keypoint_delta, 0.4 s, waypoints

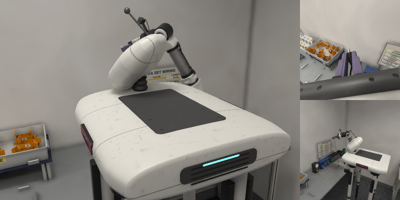R -119 171 1258, -77 33 55, 52 -18 84, 11. Base. Camera 838, -1 32 95, 100 3 0

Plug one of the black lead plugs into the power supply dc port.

R500500500506498509495502491 B499458500
